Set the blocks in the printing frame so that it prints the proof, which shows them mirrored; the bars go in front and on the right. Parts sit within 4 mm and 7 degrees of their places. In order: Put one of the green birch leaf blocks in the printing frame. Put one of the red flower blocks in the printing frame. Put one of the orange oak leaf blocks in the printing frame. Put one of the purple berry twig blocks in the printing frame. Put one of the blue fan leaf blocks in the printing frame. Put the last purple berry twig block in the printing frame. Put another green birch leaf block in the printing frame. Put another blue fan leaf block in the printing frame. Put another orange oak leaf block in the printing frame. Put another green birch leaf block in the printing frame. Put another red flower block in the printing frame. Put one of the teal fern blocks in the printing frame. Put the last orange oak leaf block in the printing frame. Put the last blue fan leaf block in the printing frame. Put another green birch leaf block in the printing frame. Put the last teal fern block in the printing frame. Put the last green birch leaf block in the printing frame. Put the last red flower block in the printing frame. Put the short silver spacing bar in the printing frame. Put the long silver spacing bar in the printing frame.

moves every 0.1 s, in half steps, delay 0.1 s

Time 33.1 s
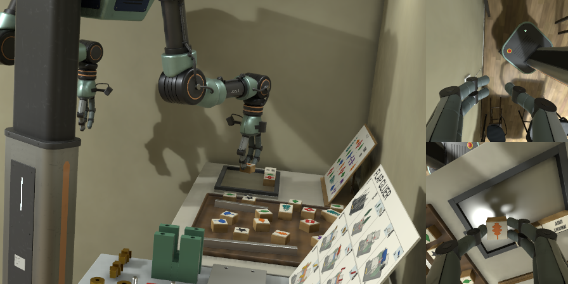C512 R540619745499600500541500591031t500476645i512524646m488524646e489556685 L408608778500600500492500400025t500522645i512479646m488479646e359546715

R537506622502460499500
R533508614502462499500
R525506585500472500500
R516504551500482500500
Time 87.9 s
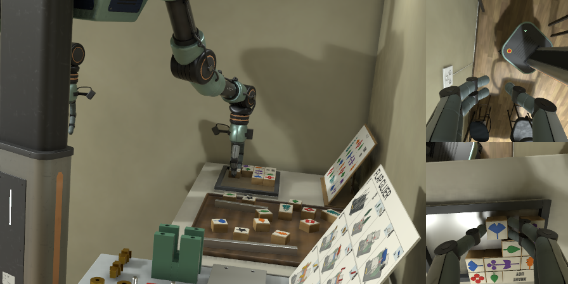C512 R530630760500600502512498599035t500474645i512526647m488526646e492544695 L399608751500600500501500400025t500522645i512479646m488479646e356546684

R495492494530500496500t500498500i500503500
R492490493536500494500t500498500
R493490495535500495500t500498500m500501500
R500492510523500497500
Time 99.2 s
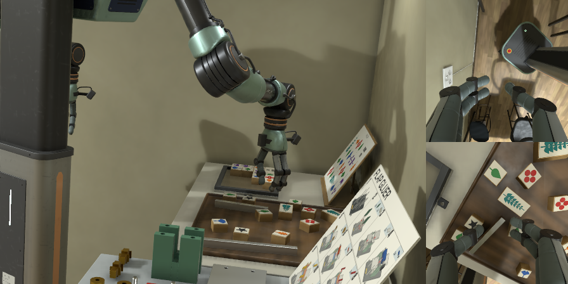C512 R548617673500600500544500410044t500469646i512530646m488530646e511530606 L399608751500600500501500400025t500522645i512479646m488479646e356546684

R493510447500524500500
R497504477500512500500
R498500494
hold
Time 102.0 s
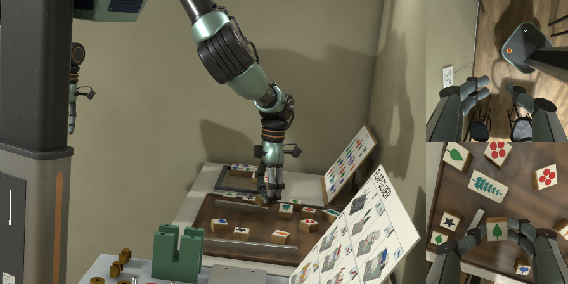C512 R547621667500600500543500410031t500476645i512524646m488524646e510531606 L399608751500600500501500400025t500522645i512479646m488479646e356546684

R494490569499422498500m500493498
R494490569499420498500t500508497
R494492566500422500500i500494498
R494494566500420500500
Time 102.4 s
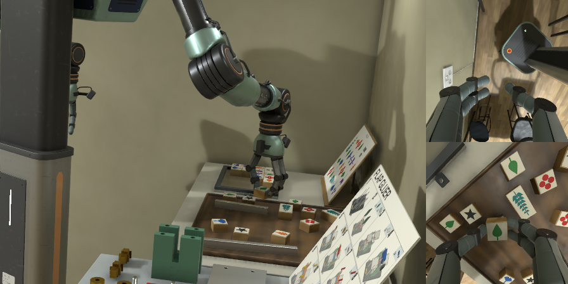C512 R546619681500600500584500445031t500476645i512524646m488524646e505542617 L399608751500600500501500400025t500522645i512479646m488479646e356546684

R494496566500420500500t500510497i500493498m500492498
R496496568500420500500t500511497i500491498m500491498
R494496566500422500500t500512497
R494498566500420500500
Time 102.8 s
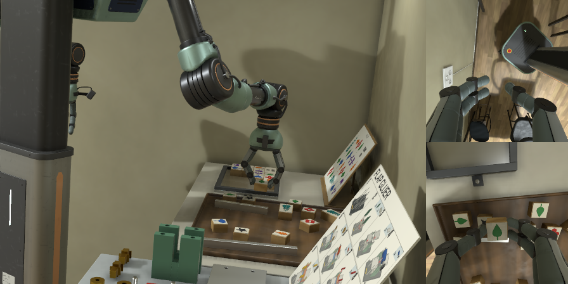C512 R545619695500600500600500498031t500476645i512524646m488524646e501550631 L399608751500600500501500400025t500522645i512479646m488479646e356546684

R494500566500420500500t500511497
R496500565502422499500t500510497i500492498
R494502566502420499500t500509497m500492498
R494502566500420500500i500493498
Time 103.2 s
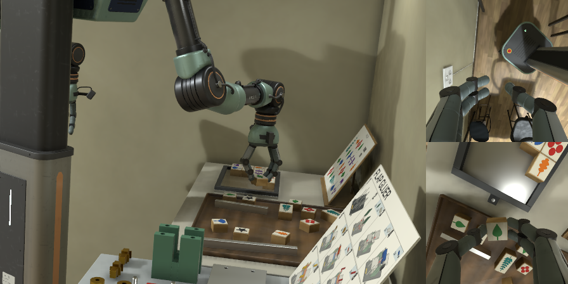C512 R544619708500600500586500551031t500476645i512524646m488524646e498554646 L399608751500600500501500400025t500522645i512479646m488479646e356546684

R494504566500420500500t500508498m500493498
R496504568500420500500
R494506566502420499500
R495506561502426499500
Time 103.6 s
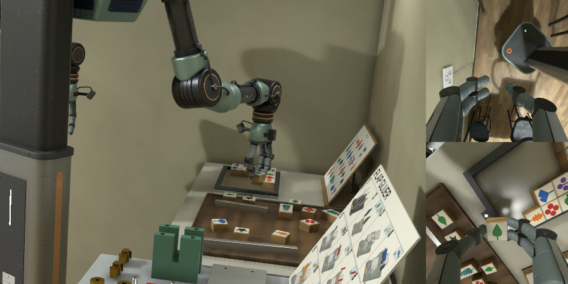C512 R544620720499600500551500586031t500476645i512524646m488524646e496554657 L399608751500600500501500400025t500522645i512479646m488479646e356546684

R494506543500444500500
R496506527500466500500i500494499
R499516511502484499500t500508498
R501528504
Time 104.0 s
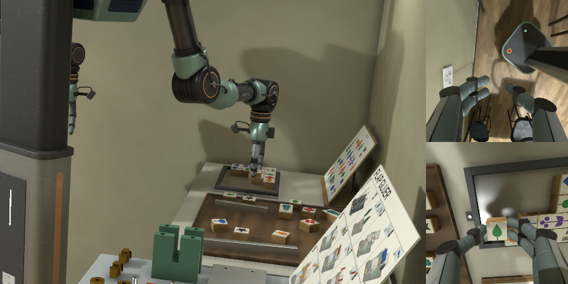C512 R543622731500600500512500599031t500476645i512524646m488524646e496553668 L399608751500600500501500400025t500522645i512479646m488479646e356546684

R502530499m500494499
R503528497
R502520499t500507498i500495499
R502512499t500505499i500496499m500496499
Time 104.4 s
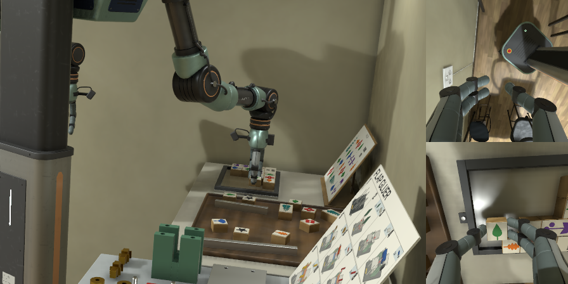C512 R544629731500600500511500599031t500476645i512524647m488524647e496553669 L399608751500600500501500400025t500522645i512479646m488479646e356546684

R500504500500500500500t500502500i500499500m500498500
Rt500499500i500501500m500501500
R499498498502500499500t500498500i500502500m500502500
R497498497507500499500t500497500i500503500m500504500
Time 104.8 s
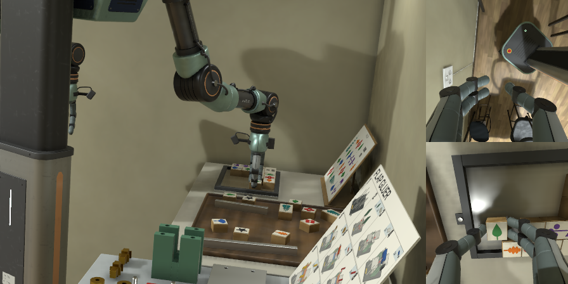C512 R544630731500600500511500599034t500474646i512525647m488525647e496553670 L399608751500600500501500400025t500522645i512479646m488479646e356546684

R496496495520500496500t500496500i500504500m500504500
R497492493530500496500
R495490491536500497500
R497490497536500497500
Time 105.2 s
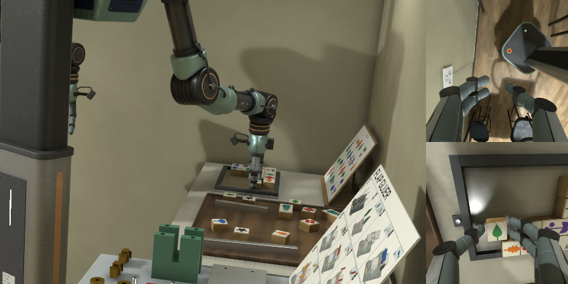C512 R543629731502599515511484598041t500470646i512529647m488529647e494555658 L399608751500600500501500400025t500522645i512479646m488479646e356546684

R503494510523500497500
R509496527
R510498535
R510500531500500500500
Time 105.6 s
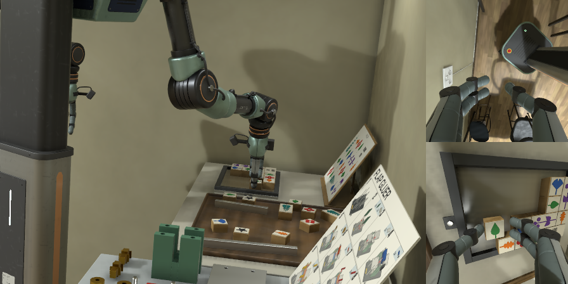C512 R544628733503596529511471595042t500470646i512529647m488529647e494555655 L399608751500600500501500400025t500522645i512479646m488479646e356546684

R506498521
R503496510
R499492498
R499484493498500501500
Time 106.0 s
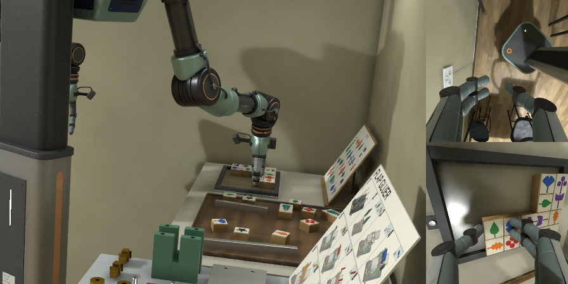C512 R546628738503596529511471595043t500469646i512529647m488529647e496554660 L399608751500600500501500400025t500522645i512479646m488479646e356546684

R498466494486500501500
R499450498474500503500
R498458501478500502500
hold
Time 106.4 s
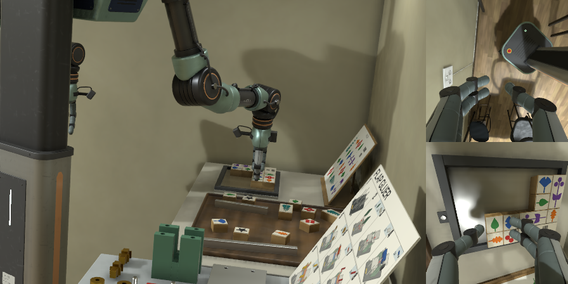C512 R546621737502598518511482598043t500469646i512529647m488529647e497554664 L399608751500600500501500400025t500522645i512479646m488479646e356546684

hold
hold
hold
hold
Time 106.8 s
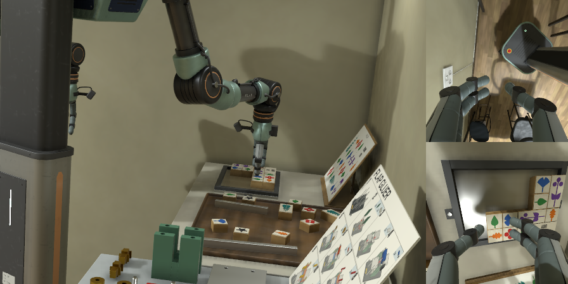C512 R546620737502599516511484598043t500469646i512529647m488529647e497553664 L399608751500600500501500400025t500522645i512479646m488479646e356546684

R509492480497502500500t500498500i500502500m500502500
R520484455497504500500
R537478424496506501500
R544476405493508501500
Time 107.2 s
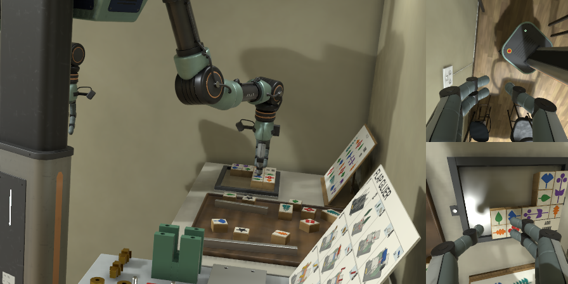C512 R549618731502599515513485598045t500468646i512531647m488531647e500553658 L399608751500600500501500400025t500522645i512479646m488479646e356546684

R553478393491510502500
R550484393491510502500
R551490397493508501500
R549496399493508501500
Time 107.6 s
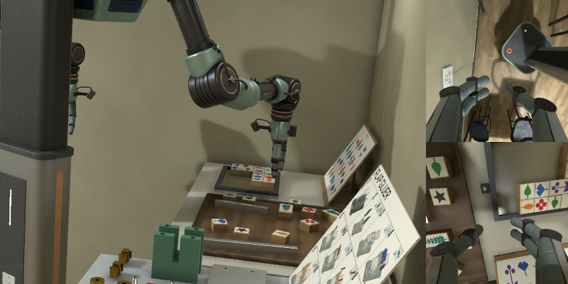C512 R559615710502600509520491598046t500468646i512531647m488531647e510548641 L399608751500600500501500400025t500522645i512479646m488479646e356546684

R550502396491508502500
R550508396491508502500
R549516399493508503500
R544520405494508502500
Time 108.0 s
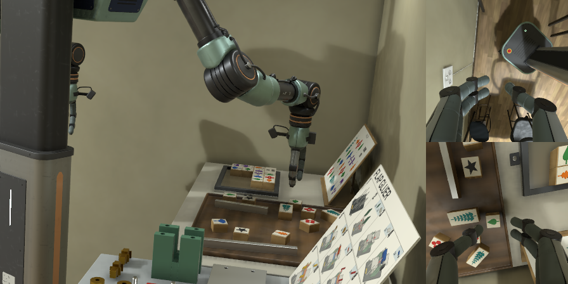C512 R570616689501600503525497597046t500468646i512531647m488531647e518539628 L399608751500600500501500400025t500522645i512479646m488479646e356546684

R533516430496506501500
R519510454497504500500
R508502481497502500500
hold
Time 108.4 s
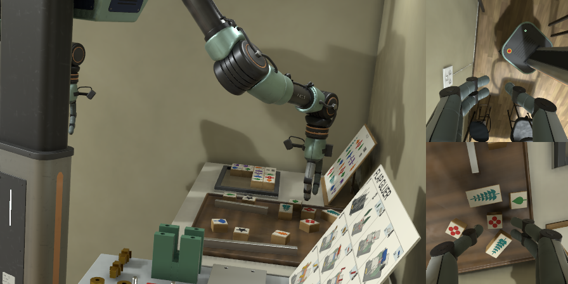C512 R576619675500600501529499596046t500468646i512531647m488531647e520536625 L399608751499600500501500400025t500522645i512479646m488479646e356546684

hold
hold
hold
hold
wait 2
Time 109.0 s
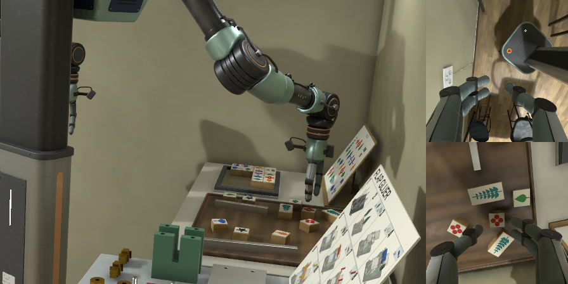C512 R576619675500600500529500596046t500468646i512531647m488531647e520536625 L399608751499600500501500400025t500522645i512479646m488479646e356546684

R496524501
R496548501
R496552501
R497540500t500505500i500495500m500495500
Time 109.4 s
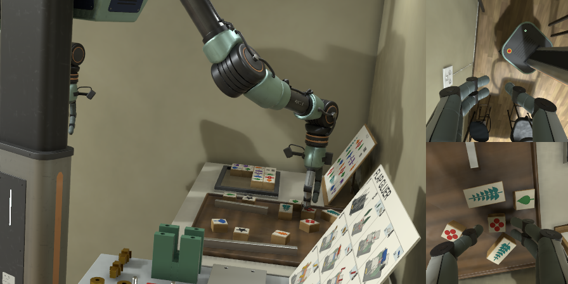C512 R576627675499600500529500596046t500468646i512531647m488531647e518540629 L399608751500600500501500400025t500522645i512479646m488479646e356546684

R497522500t500506500m500494500
R499510498t500506500i500494500m500494500
R499502498t500502500i500499500m500499500
Rt500507498i500494499m500494499
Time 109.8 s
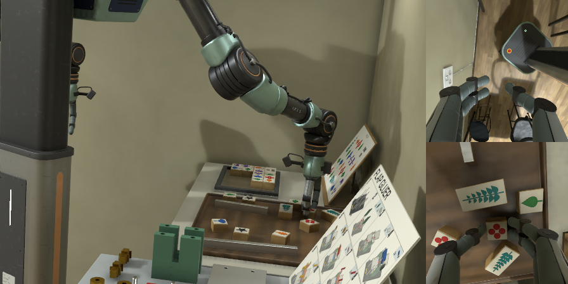C512 R576631675500600500529500596035t500473646i512526647m488525647e518541632 L399608751500600500501500400025t500522645i512479646m488479646e356546684

Rt500513496i500490497m500490497
R497494500t500516495i500488497m500487497
R497482500t500513496i500490497m500489497
R497468500t500512496m500490497
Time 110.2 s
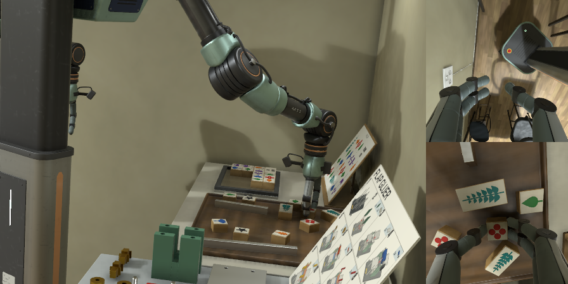C512 R576630675500600500529500596030t500476645i512524646m488524647e518540631 L399608751499600500501500400025t500522645i512479646m488479646e356546684

R499456498t500510497i500492498m500491498
R499452498t500509497i500493498m500492498
R498466501
R497484500500498500500t500508498m500493498
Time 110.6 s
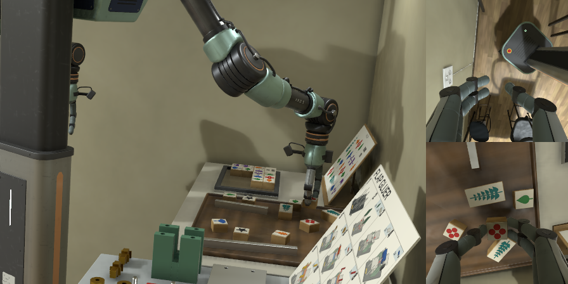C512 R576621675500600500529500596031t500476645i512524646m488524647e520537626 L399608751499600500501500400025t500522645i512479646m488479646e356546684

Ri500494499
hold
R498498504
R488494523
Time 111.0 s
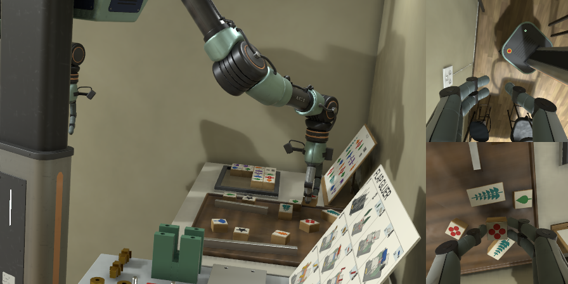C512 R576621675500600500528500596031t500476645i512524647m488524647e520537626 L399608751499600500501500400025t500522645i512479646m488479646e356546684

R474490544500498500500
R456488576500496500500t500507498m500494498
R446488595500494500500
R440488607500492500500i500495499
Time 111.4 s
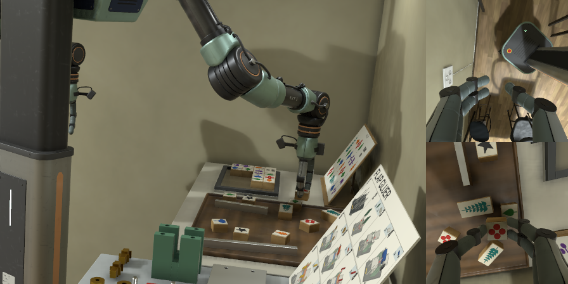C512 R570620686500600500527500596031t500475645i512524647m488524647e517540630 L399608751499600500501500400025t500522645i512479646m488479646e356546684

R439488609500492500500
R440492607500492500500
R439494609500494500500
R439498609500494500500
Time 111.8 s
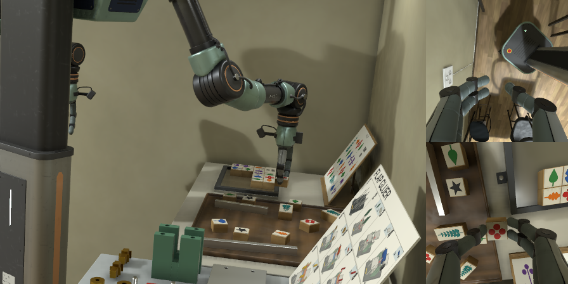C512 R557618711499600500521500598031t500475645i512524647m488524646e507551650 L399608751499600500501500400025t500522645i512479646m488479646e356546684

R440500607502492499500
R440504605502492499500
R440506605500494500500
R442508606500494500500
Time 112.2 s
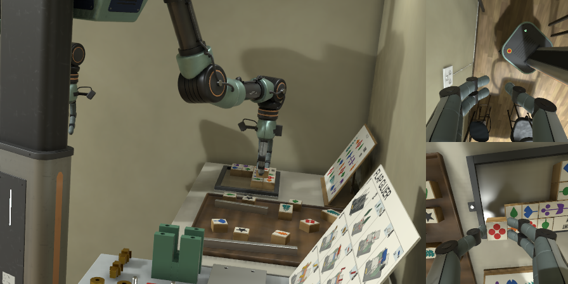C512 R545619733500600500516500599031t500475645i512524647m488524646e497552670 L399608751499600500501500400025t500522645i512479646m488479646e356546684

R445508598500494500500
R460508571502494499500
R474506544
R488516517
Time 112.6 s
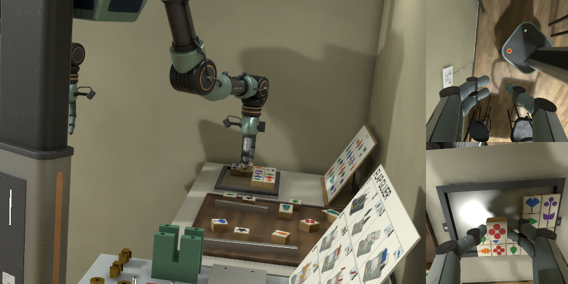C512 R536621749500600500512500599031t500475645i512524647m488524646e493549684 L399608751500600500501500400025t500522645i512479646m488479646e356546684

R498528504500500500500
R503534497t500508498i500494498
R504528499
R503520497
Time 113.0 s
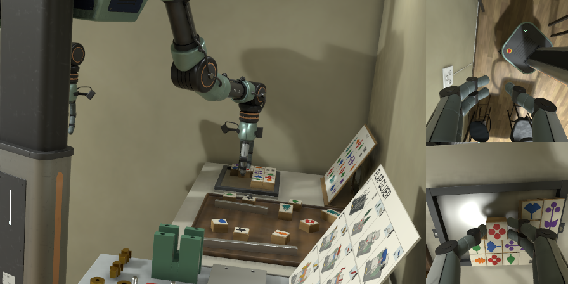C512 R536628750500600500512500599031t500475645i512524646m488524646e494548686 L399608751500600500501500400025t500522645i512479646m488479646e356546684

R502510499t500506498i500496499m500495499
R500504497t500502500i500499500m500498500
R499502498t500499500i500501500m500501500
R499500496504500499500t500498500i500502500m500502500
